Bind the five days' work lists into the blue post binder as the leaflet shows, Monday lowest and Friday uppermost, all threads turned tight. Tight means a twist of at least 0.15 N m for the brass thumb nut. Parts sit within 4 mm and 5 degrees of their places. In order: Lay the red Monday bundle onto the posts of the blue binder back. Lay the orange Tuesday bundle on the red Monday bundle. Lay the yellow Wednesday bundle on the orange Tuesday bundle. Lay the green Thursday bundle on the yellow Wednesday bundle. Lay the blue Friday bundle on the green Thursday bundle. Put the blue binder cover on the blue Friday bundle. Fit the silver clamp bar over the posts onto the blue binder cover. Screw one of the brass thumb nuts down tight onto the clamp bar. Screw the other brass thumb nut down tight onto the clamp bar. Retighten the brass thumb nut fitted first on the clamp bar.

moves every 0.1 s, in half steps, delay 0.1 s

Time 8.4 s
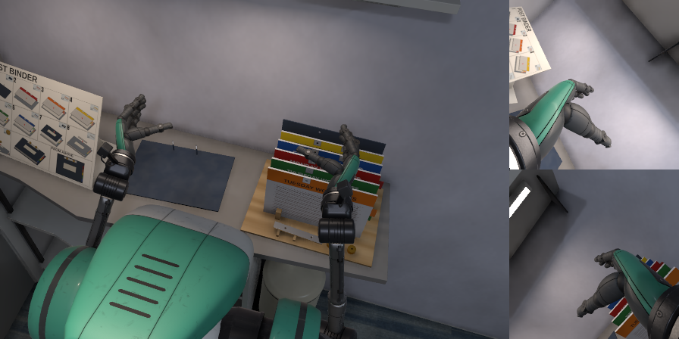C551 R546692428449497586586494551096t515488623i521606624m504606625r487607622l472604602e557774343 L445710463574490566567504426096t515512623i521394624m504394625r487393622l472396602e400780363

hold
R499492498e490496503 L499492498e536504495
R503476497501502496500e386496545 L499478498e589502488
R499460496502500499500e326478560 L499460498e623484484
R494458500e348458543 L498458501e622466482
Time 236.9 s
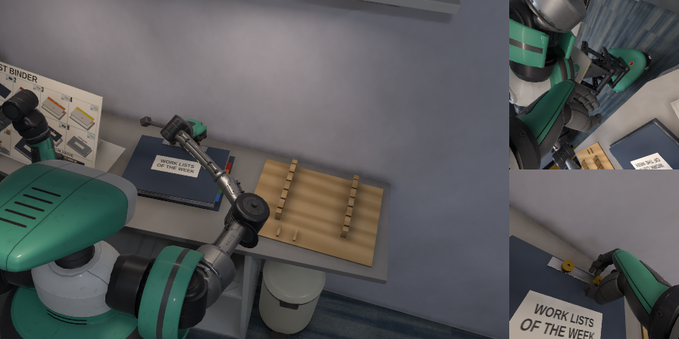C551 R459785505501600506529494596031t517526624i523570625m507574626r490540566l479539559e507750413 L393740433551582526520460589012t515467624i521440625m504440625r488439622l473437609e316741430

R538500488m499496499
R537500491m499493499
R530500507t499499500m499494499
R516500537i499495500m500499500
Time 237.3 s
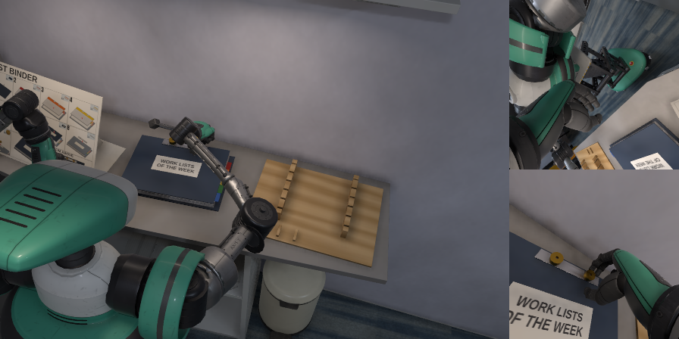C551 R466785504501600505529495596032t516524624i524573625m506569625r490540566l479539559e511750410 L393740433551582526520460589012t515467624i521440625m504440625r488439622l473437609e316741430

R492498549
R468498539i500499500
R452500509m500501500
R449500478t507508500i500501500
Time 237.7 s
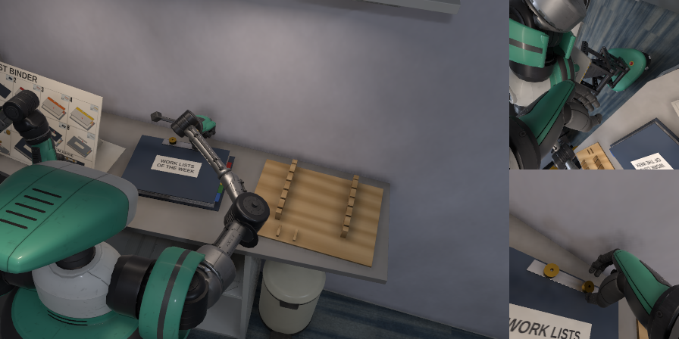C551 R461785510501600504529496596038t511517625i524570625m506570625r490540566l479539559e503749415 L393740433551582526520460589012t515467624i521440625m504440625r488439622l473437609e316741430

R470500463t506509499e513504494
R500500466t502502500
R523500478t499500500
R533500485t499499500
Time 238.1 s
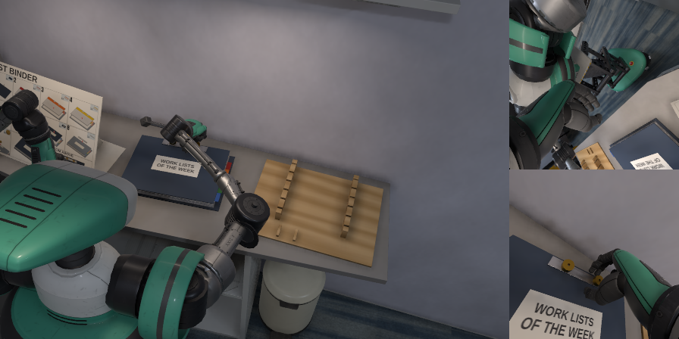C551 R459785505501600506529494596033t516524624i523570626m507575626r490540566l479539559e507750413 L393740433551582526520460589012t515467624i521440625m504440625r488439622l473437609e316742430

R538500488m499495499
R537500491m499493499
R530500507
R516500537i499495499m500499500
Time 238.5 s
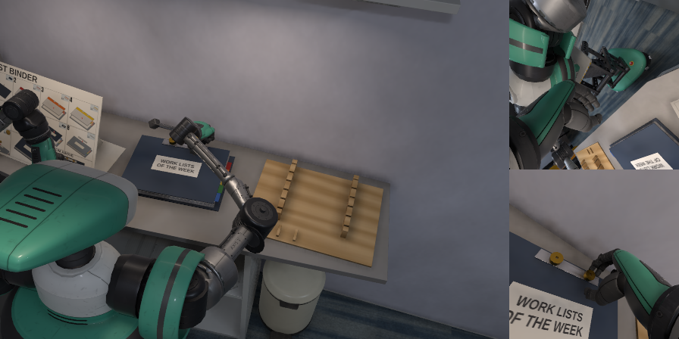C551 R466785504501600505529495596032t515524624i524573626m506569625r490540566l479539559e511750410 L393740433551582526520460589012t515467624i521440625m504440625r488439622l473437609e316741430

R492498549m500501500
R468500539i500499500
R453500511m500501500
R449500478t507508500
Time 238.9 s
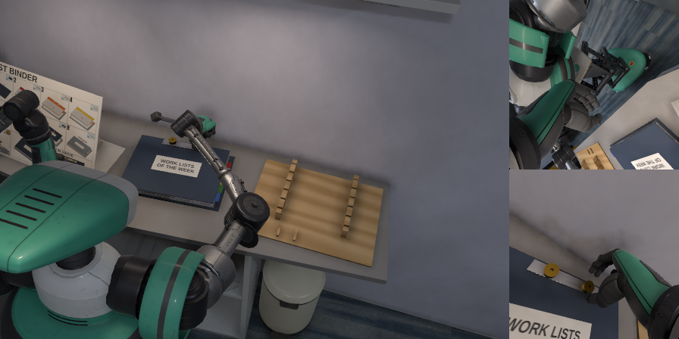C551 R462785510501600504529496596038t511517625i524570625m506570625r490540566l479539559e503749415 L393740433551582526520460589012t515467624i521440625m504440625r488439622l473437609e316741430

R468500464t506509500e513504494
R498500467t501502500
R524500478
R535500485t499499500
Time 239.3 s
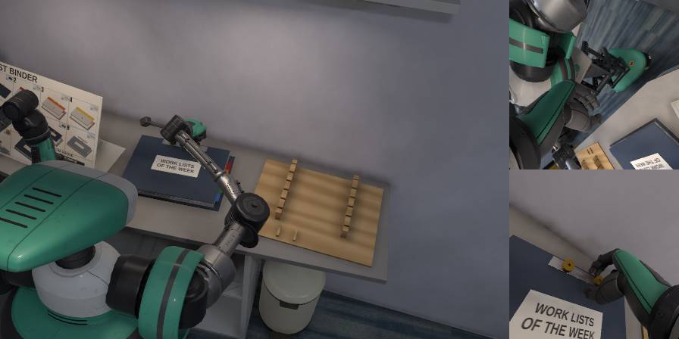C551 R459785505501600505529494596033t516524624i524570626m507575626r490540566l479539559e507750413 L393740434551582526520460589012t515467624i521440625m504440625r488439622l473437609e316742431

R538500488m499495499
R537500491m499493498
R532500507m500494498
R520500536m500498499
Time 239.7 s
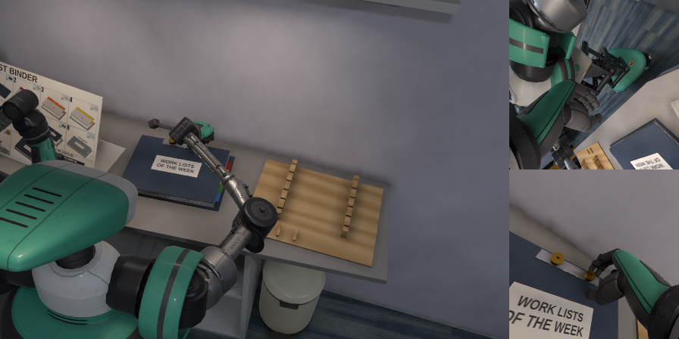C551 R466785504502600505529495596032t515524624i524572626m506569625r490540566l479539559e511750410 L393740433551582526520460589012t515467624i521440625m504440625r488439622l473437609e316742431

R492498549i499497499m500501500
R466500540i500499500m500502501
R451500509i500501500
R447500479t508506500i500501500e490500503
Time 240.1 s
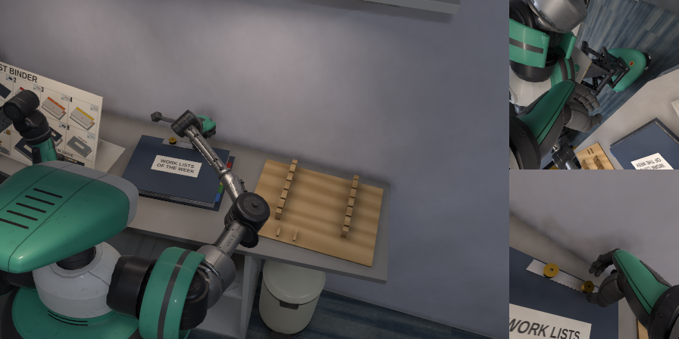C551 R462785510501600504529496596038t507517624i523570625m506570625r490540566l479539559e504749415 L394740433551582526520460589012t515467624i521440625m504440625r488439622l473437609e316742431

R466500465t511509500
R498500467t502502500
R524500478
R533500485
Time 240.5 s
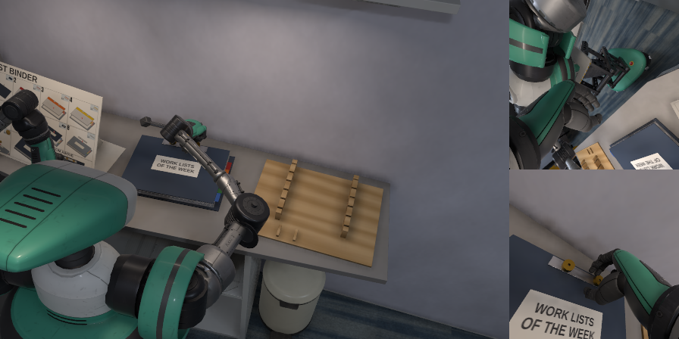C551 R458785505501600506529494596033t516524625i523570625m507574626r490540566l479539559e506750413 L393740433551582526520460589012t515467624i521440625m504440625r488439622l473437609e316741430

R538500488t499499500m499495499
R535500491m499494498
R530500507m500494498
R518500536i499494500m500499500
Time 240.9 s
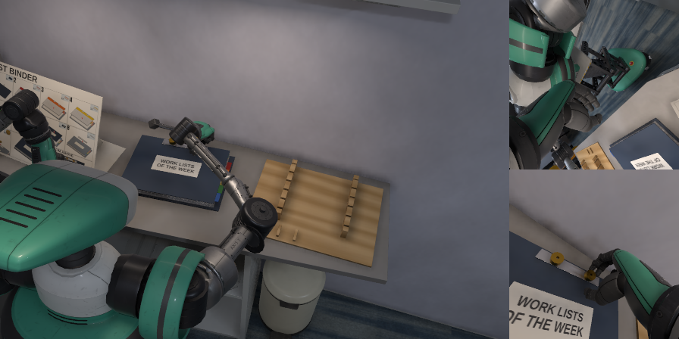C551 R466785504501600505529495596032t515523625i524572625m506569625r490540566l479539559e511750410 L393740433551582526520460589012t515467624i521440625m504440625r488439622l473437609e316741430

R492498549i500497500
R468498539i500499500m500502501
R452498509i500501500
R447500479t507507500
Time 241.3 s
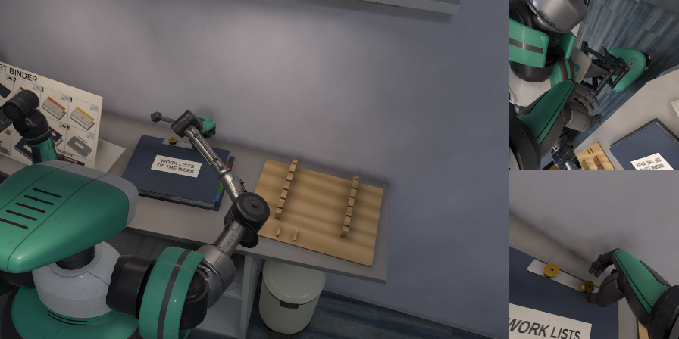C551 R462785510501600504529496596038t509517625i524570626m506570626r490540566l479539559e503749415 L393740433551582526520460589012t515467624i521440625m504440625r488439622l473437609e316741430

R466500465t508509500e511502494
R498500467t502502500
R524498478
R535500485t499499500
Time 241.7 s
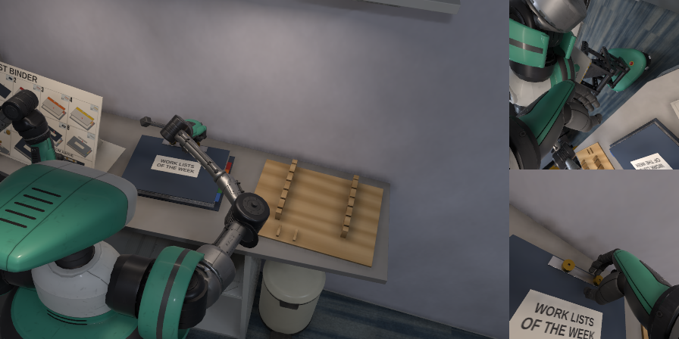C551 R459785505501600505529494596033t516524625i524570626m507575627r490540566l479539559e507750413 L393740433551582526520460589012t515467624i521440625m504440625r488439622l473437609e316742430

R538502488m499495499
R535500491m499493498
R528500508i499497499m500495498
R518500536i499494499m500499500
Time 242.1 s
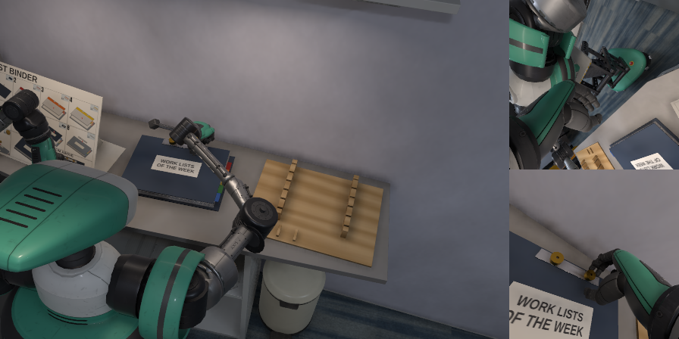C551 R465785503501600505529495596033t515524625i524574626m506570625r490540566l479539559e510750411 L393740434551582526520460589012t515467624i521440625m504440625r488439622l473437609e316742430

R502498546m500501500
R499498530i500499500
Ri500501500
Rt502505499
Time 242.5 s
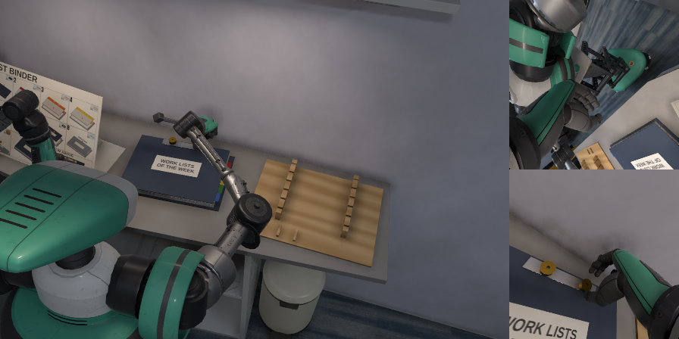C551 R466785509501600504529495596036t513518625i524570625m506570625r490540566l479539559e507749413 L393740433551582526520460589012t515467624i521440625m504440625r488439622l473437609e316741430

Rt503507499
R496500501500494500500t502505499i500498500m500498500
R486500494500462500500t502513498i500496499m500497499r500500499
R475500487502426499500t503525494i499491498m500492497r500500497l500500498e537502478
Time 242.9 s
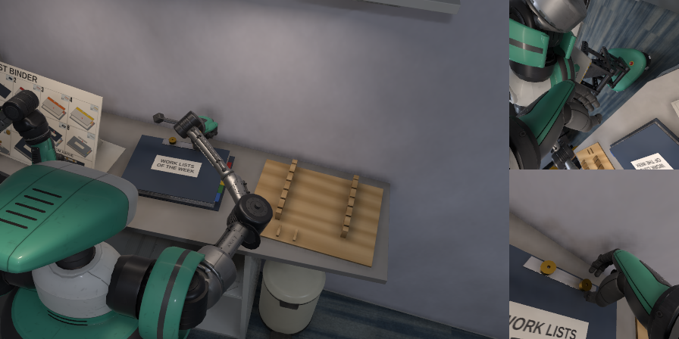C551 R465785509501600504520496598033t512520624i524568625m506568625r490540566l479539559e508749412 L393740433551582526520460589012t515467624i521440625m504440625r488439622l473437609e316742430

R479500488503404501500t506535489i498486496m500487495
R489496493501398502500t506530489r500500497l501500497
R496494501501398502500t504495501i501507502m500507503r500500502l500500502
R493494504501402502500t503492502i501506502m500510504r500500502l500500502
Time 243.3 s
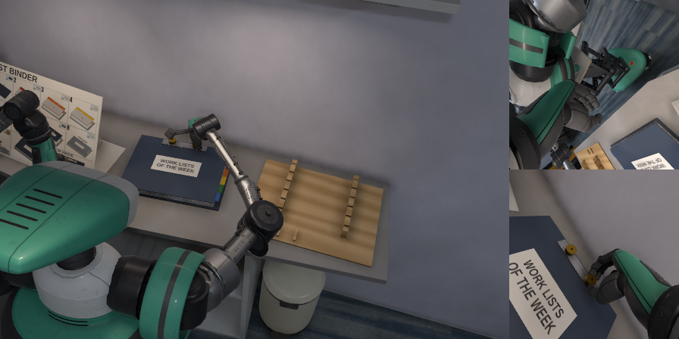C551 R463786507499600504463496593015t513532623i523564624m506560622r490540563l479539557e513750409 L394740433551582526520460589012t515467624i521440625m504440625r488439622l473437609e316742430

R492494502501436504500t503492502i501506502m500511504
R496496501501472502500t502496501i501502500m500503501r500500501l500500501
R501500497i500499500
Rt500502500m500498500
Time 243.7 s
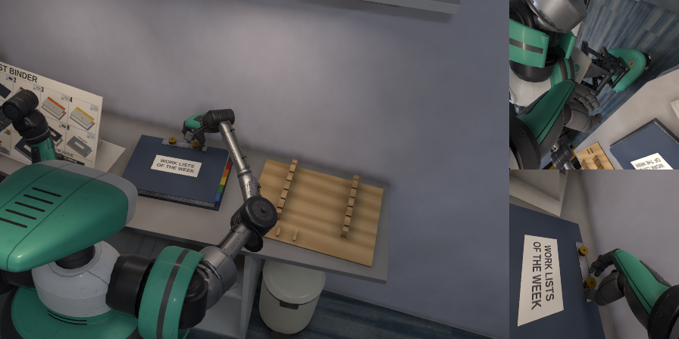C551 R462785508497600504431495573032t516522625i524569626m506570626r490540565l479539559e510749411 L393740433551582526520460589012t515467624i521440625m504440625r488439622l473437609e316741430

Rt499503500
Rm500499500
Rt499503500i500496500m500497500
Rt499506500i500494500m500494500
Rt500501500i500493500
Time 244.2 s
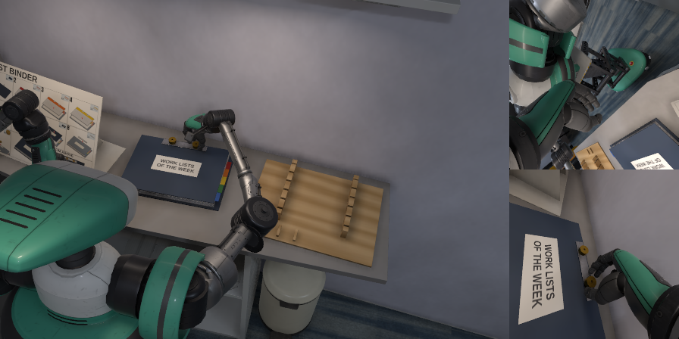C551 R462785507497600504432495573026t515525625i524566626m506567626r490540566l479539560e510749411 L393740433551582526520460589012t515467624i521440625m504440625r488439622l473437609e316742430

Ri500493500m500494500
Rt500500499i500493499m500494499
Rm500494499
Rt500503499i500498499m500499499
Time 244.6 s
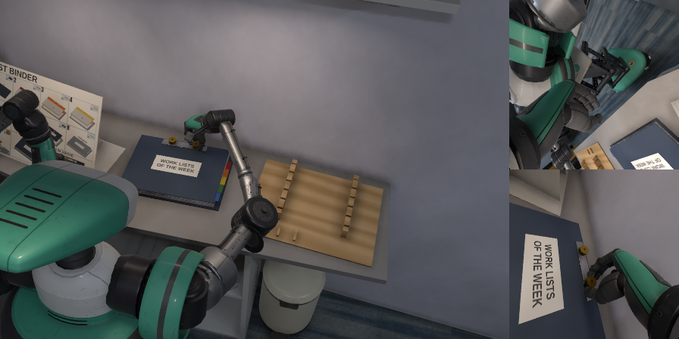C551 R462785507497600504432495573019t515525625i524559626m506560625r490540566l479539560e510749411 L393740433551582526520460589012t515467624i521440625m504440625r488439622l473437609e316742430

Rt501516497i498493498m500495498r500500499l500500499
Rt502529491i497487495m499490495r500500497l501500497
Rt504537485i496482492m499484492
Rt503535485r500500497l501501497
Ri497480492m500483492r500500497l501500497
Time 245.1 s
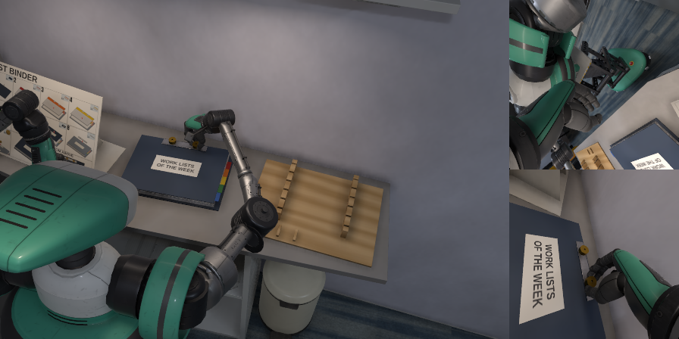C551 R462785507497600504432495573015t516528624i523558626m505559625r490540563l479539557e510749411 L393740433551582526520460589012t515467624i521440625m504440625r488439622l473437609e316742430

R501498502r500500497l500500498
Rt503535485r500500497l500500498
hold
Ri493484493m496482491r500501497l500501498
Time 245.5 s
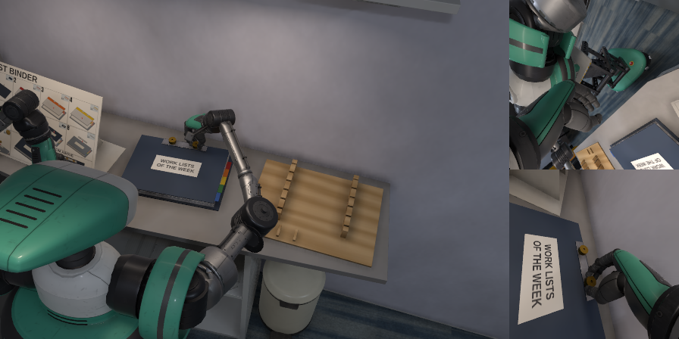C551 R462785508497600504432495573014t515528624i527556625m509559626r491540559l479539554e510749411 L393740433551582526520460589012t515467624i521440625m504440625r488439622l473437609e316742430

R499498498500508500500t504528490i494488495m496486493l500501498
R504498499500524500500t504526491i495489495m496487493l500501498
R506498498500536500500t506529489i496486494m498485492r499501499
R504498499500540500500t505526491i496487495m499487494l500501499
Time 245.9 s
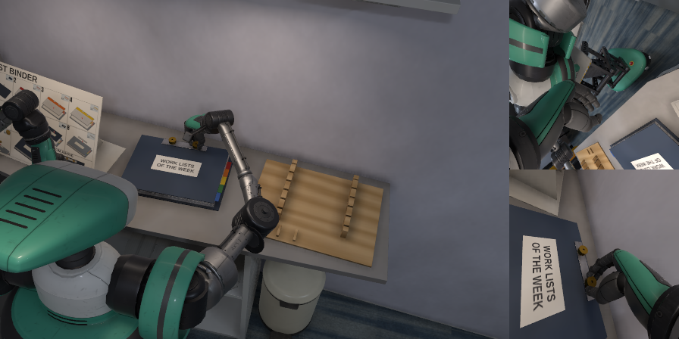C551 R462785507497600504439495579014t514528624i525558626m506558625r491541557l479541552e512750410 L393740433551582526520460589012t515467624i521440625m504440625r488439622l473437609e316742430

R502498499500542500500t506528489i496484493m500487493r499502499
R502498499500542500500t505525491i497485494m499488494
R502498499502542499500
R500498500502542499500
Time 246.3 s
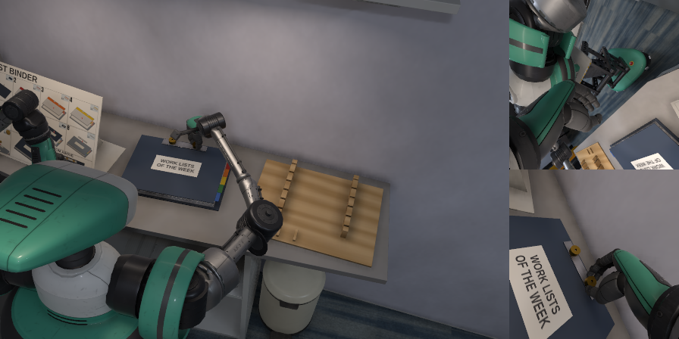C551 R463785507498600505461495592015t515529624i524558626m506558625r490542556l478542551e513750409 L393740433551582526520460589012t515467624i521440625m504440625r488439622l473437609e316742430

R500498500500542500500
R500498500500542500500
R501498502500542500500
R500498500500542500500t506525492m500489495
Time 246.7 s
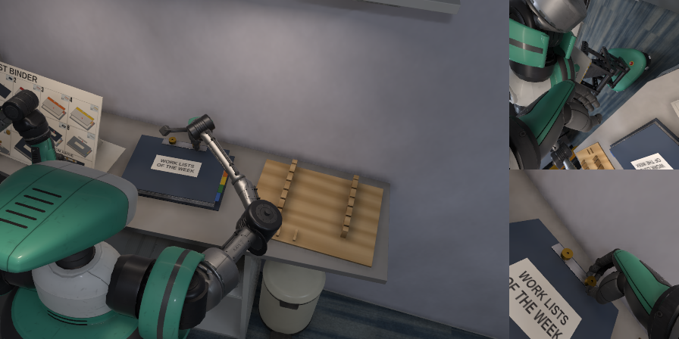C551 R463785507499600506492494600014t514529624i525558626m505558625r490543556l478542551e512750410 L393740433551582526520460589012t515467624i521440625m504440625r488439622l473437609e316742430

R502498499500544500500t507527490i496485493m500488494
R500498500500544500500t508530488i495483492m500486493
R500498500500536500500t508533486i495482492m499485492
R500498500501526502500t509535485i495481492m499484492
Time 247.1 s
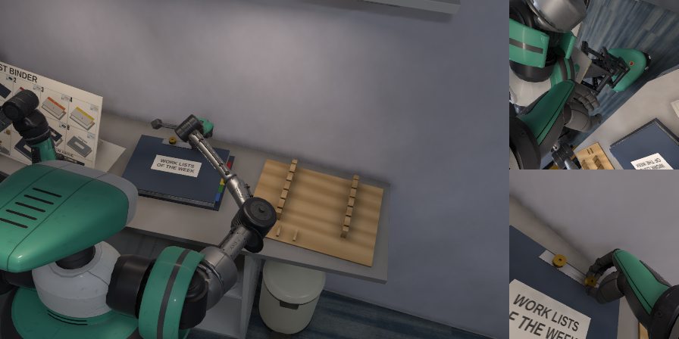C551 R463785507500600506518494598014t513529624i525557625m506558625r490543556l478542551e509750411 L393740433551582526520460589012t515467624i521440625m504440625r488439622l473437609e316742430

R502498499501518502500
R503498501501514502500
R500500500499514503500
R500500500499514503500
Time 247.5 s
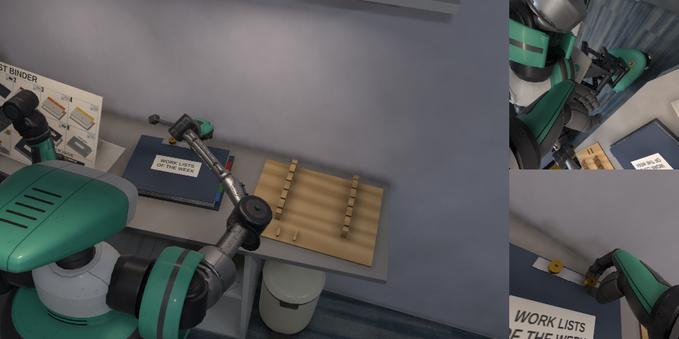C551 R463785507500600506534494594013t513529624i526556625m507558625r490543556l478542551e506751413 L393740433551582526520460589012t515467624i521440625m504440625r488439622l473437609e316741430

R500500500500520500500t511535484i494482491
R500498500500530500500
R500500500500538500500t513535484m498483491
R500500500499542503500
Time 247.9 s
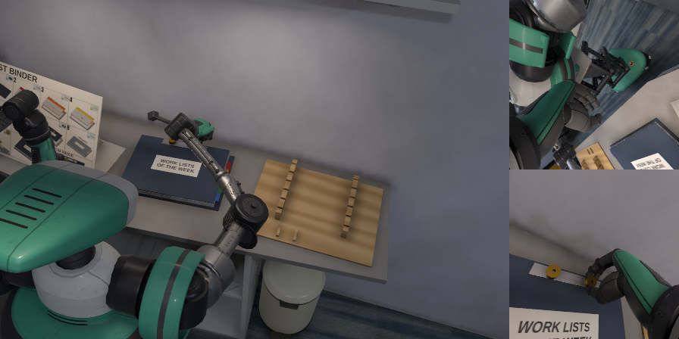C551 R463785507500600506546495589013t512529624i527555625m508559625r490543556l478542551e504751414 L393740433551582526520460589012t515467624i521440625m504440625r488439622l473437609e316742430

R498500501499544503500
R498500501501544502500
R498500501501542502500t515536484i492482491m494482490
R498500501501542502500
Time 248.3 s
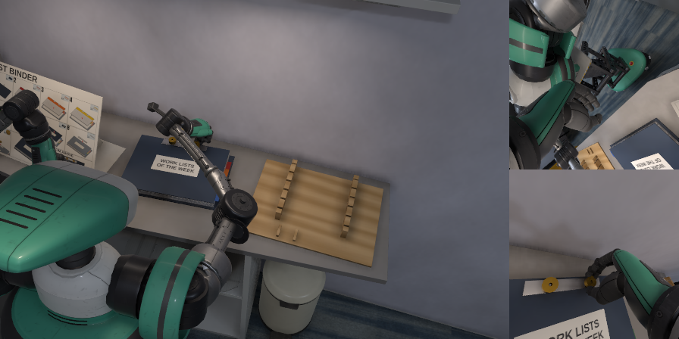C551 R463785507500600506572496569013t512529624i528555625m511559625r490543556l478542551e494750418 L393740433551582526520460589012t515467624i521440625m504440625r488439622l473437609e316741430

R499500503499534503500
R499500503t516536483i490483491m495481490
R499500503500506500500
Rt517536483i491482491m498484492
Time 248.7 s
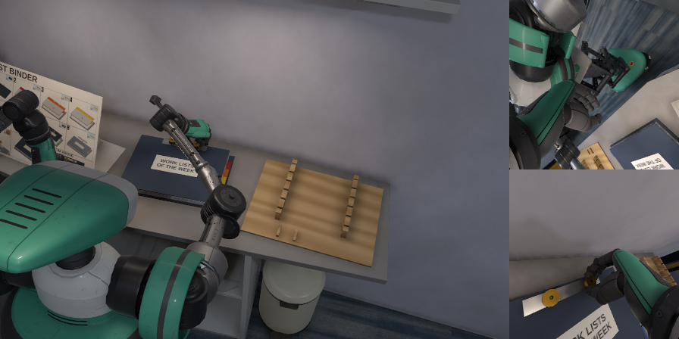C551 R463785507499600505583498555011t513529624i528554625m503556624r490543556l478542551e490749420 L393740433551582526520460589012t515467624i521440625m504440625r488439622l473437609e316742430

Rm504490495
Rt508527490i496484493m504493497
Rt499509498i501491497m500497499
Rt494500500i503498499m497500500
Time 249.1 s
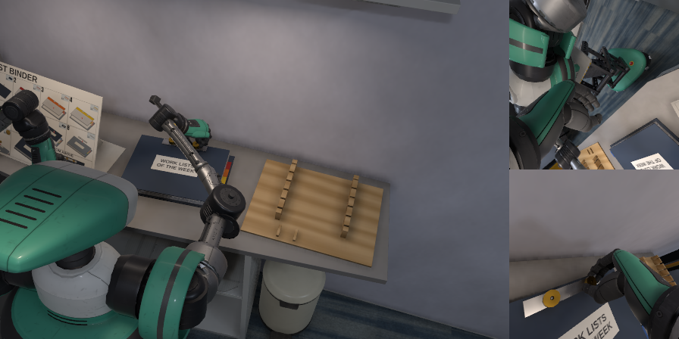C551 R463785507500600505583497555012t523529624i525558626m504555624r490543556l478542551e490749420 L393740433551582526520460589012t515467624i521440625m504440625r488439622l473437609e316742430

Rt494499500i501500500m497501500
Rt496499500i501501500m498503500
Rt497499500i500502500m499503500
Rt498497499i500509499m500508500r500499502l500499501
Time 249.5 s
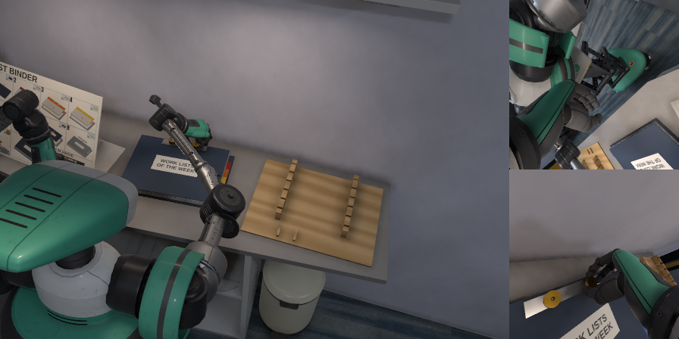C551 R463785507500600505584497555016t518526625i526558626m501556624r490543556l478542551e489749420 L393740433551582526520460589012t515467624i521440625m504440625r488439622l473437609e316742430

Rt498496500i499510500m501510501r500499504l500499503
Rt498498500i498508500m503508501r501497505l501497504
Rt499501500m504505501r500499506l501499505
Rt499503500
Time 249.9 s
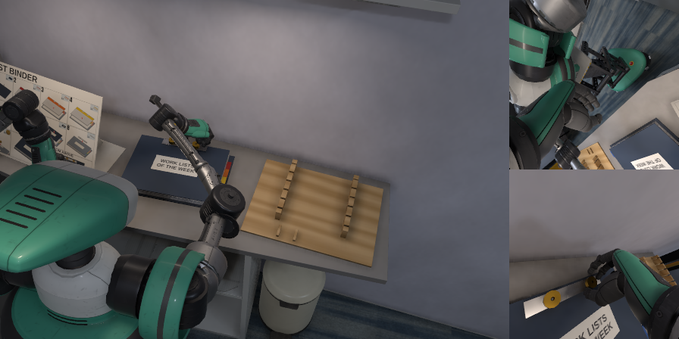C551 R463786507500600505584497555030t515522624i525568625m503567625r490540561l478539555e489749420 L393740433551582526520460589012t515467624i521440625m504440625r488439622l473437609e316742430

Ri499500500m503501500r500501503l500500503
Rt500501500r500500502
Rr500500502l500500502
hold
hold
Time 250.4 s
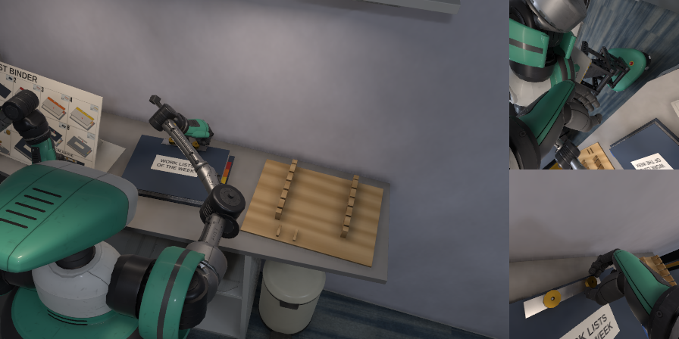C551 R463786507500600505584497555028t515525624i524568625m506568625r490541566l478539559e489749420 L393740433551582526520460589012t515467624i521440625m504440625r488439622l473437609e316742430

R497496499498456494500
R495494497497410490500e581508472
R498496494498384492500
R501500496499382496500
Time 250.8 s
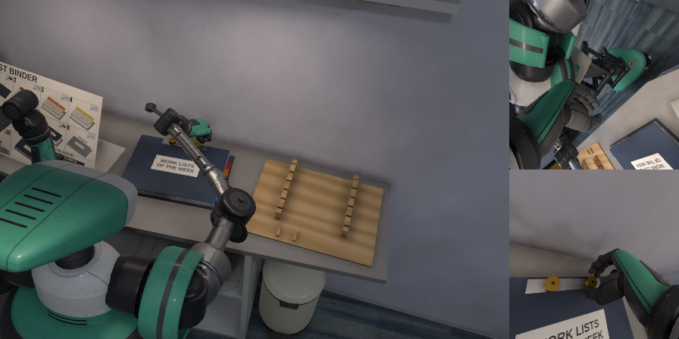C551 R463785507502600504548495587028t515525624i524568625m506568625r490541566l478539559e501750415 L393740433551582526520460589012t515467624i521440625m504440625r488439622l473437609e316742430

R501500497500380500500
R499500498501388502500e556500466
R500496500501426504500
R500496500503468503500
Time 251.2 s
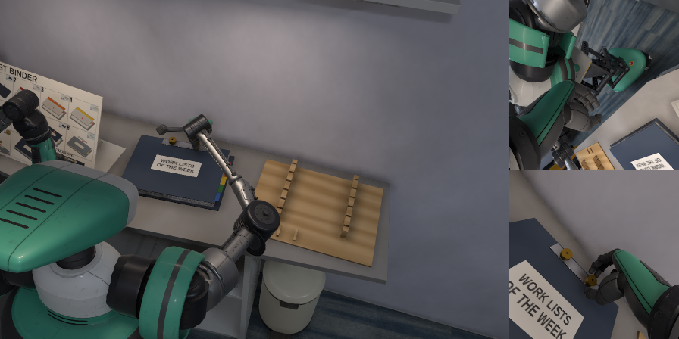C551 R463785507500600505480495598028t515525624i524568625m506568625r490541566l478539559e512751409 L393740433551582526520460589012t515467624i521440625m504440625r488439622l473437609e316742430

hold
hold
hold
Rt500505500i500496500m500496500
hold
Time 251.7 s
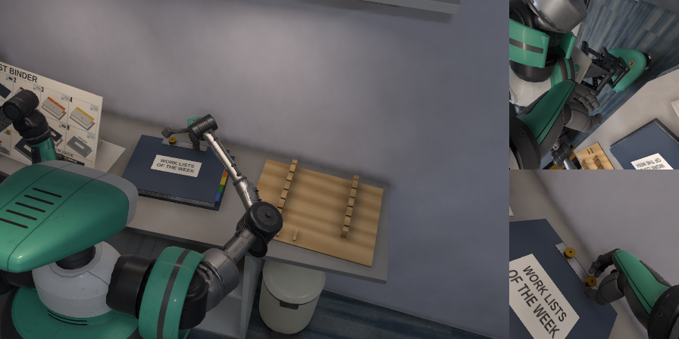C551 R463785507499600506477494597028t515525624i524568625m506568625r490541566l478539559e513751409 L393740433551582526520460589012t515467624i521440625m504440625r488439622l473437609e316742430

Ri500496500m500496500
R500500500t500499500i500496500m500496500
Ri500496500m500496500
Ri500495500m500495500
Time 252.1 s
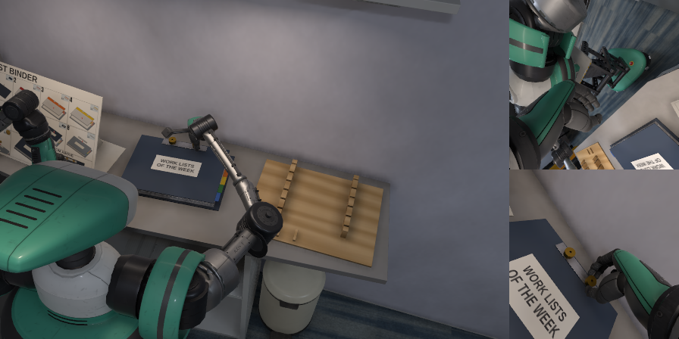C551 R463785507499600506477494597020t515527624i524562625m506562625r490541566l478539559e513751409 L393740433551582526520460589012t515467624i521440625m504440625r488439622l473437609e316742430

Rt501508498i500497499m500498499
Rt502521494i498492497m499493496r500500498l501500498
Rt503533487i497486494m499487493r500500497
Rt504534486i497484494m499485493l501500497
Ri498483493m499485493r500500497
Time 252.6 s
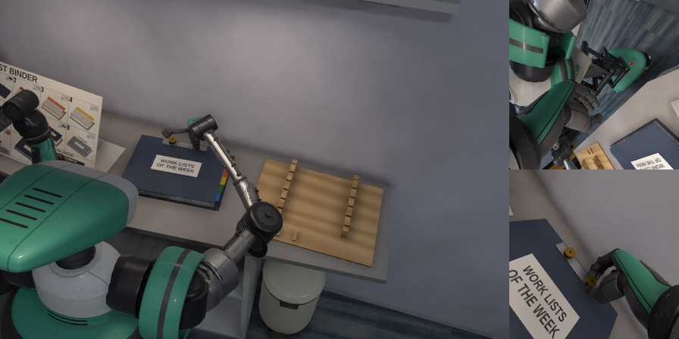C551 R463785507499600506477494597016t514530624i523561625m506561624r490541564l479539557e513751409 L393740433551582526520460589012t515467624i521440625m504440625r488439622l473437609e316742430

Rr500500497l501500498
Rl500500498
Rr500500497l500500498
hold
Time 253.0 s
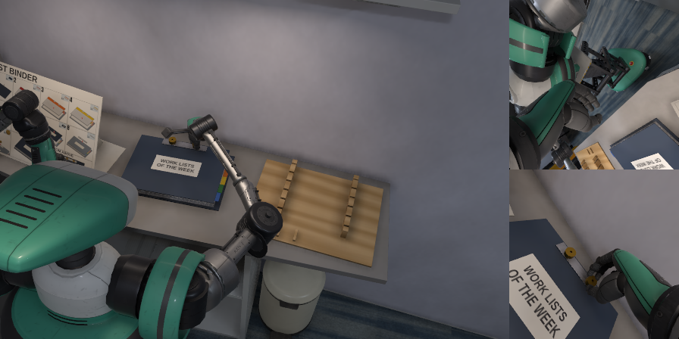C551 R462785507499600506477494597014t514531624i525559625m505560624r490540560l479539554e513751409 L393740433551582526520460589012t515467624i521440625m504440625r488439622l473437609e316742430

R501498502499502498500m501485493r500501497l500501498
R501500502497516499500
R501500502498530501500
R501500502498540501500t506533486r500501498l500501499
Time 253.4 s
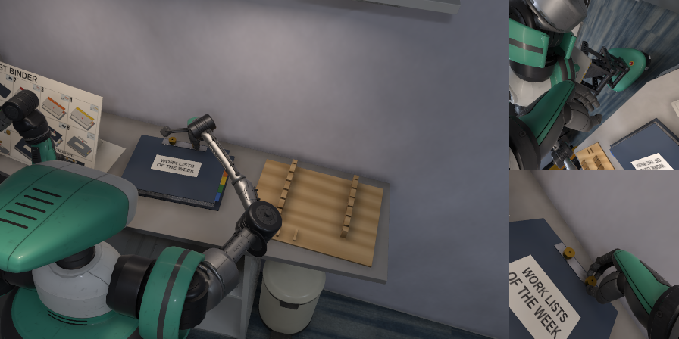C551 R462785507499600505487495599015t513530624i525559625m507561625r490541557l479540552e512751409 L393740433551582526520460589012t515467624i521440625m504440625r488439622l473437609e316742430

R500498500500542500500
R501500502499542498500
R501500502499542498500t511533486m498483492r499501499l500501499
R503500501499542498500
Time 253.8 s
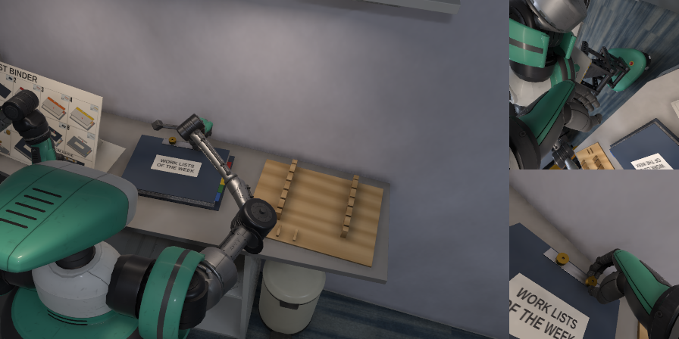C551 R462785507501600504515496599014t508531623i525558624m507562625r490542556l478541551e508751412 L393740433551582526520460589012t515467624i521440625m504440625r488439622l473437609e316742430

R502500499502540499500t515533486i496487495
R502500499500532500500
R504500501500522500500m499481490
R506500500500516500500
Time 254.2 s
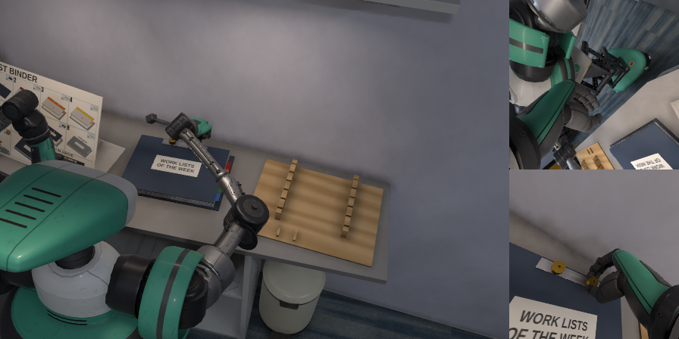C551 R462785507501600505534495594014t514531624i523557624m506563626r490543556l478542551e505751413 L393740433551582526520460589012t515467624i521440625m504440625r488439622l473437609e316742430

R506500498500514500500
R506500498500516500500
R506500498498516501500
R506502498498516501500
